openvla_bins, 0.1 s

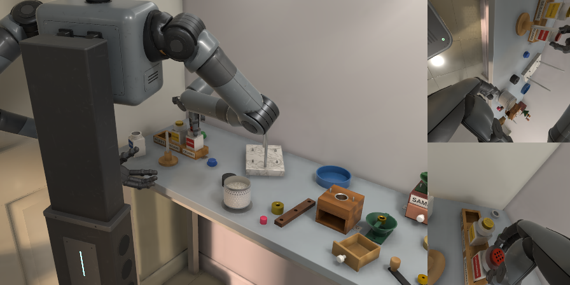R -71 -53 1697, -1 90 44, -9 -44 89, 44, tips 16 15 123, 26 76 125, 6 74 124, -14 42 56. L -213 64 1385, 93 -26 -27, -37 -70 -61, 96, tips 17 13 122, 29 -106 123, 6 -107 125, -18 -107 121. Base. Camera 818, 0 -90 -45

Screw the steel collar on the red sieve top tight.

128 128 128 129 151 140 77 128 128 128 128 128 128 128 128 128 128 128 128 128 128 128 128 128 128 255 128 128 128 128 128 128 128 128 128 128 128 128 128 128 128
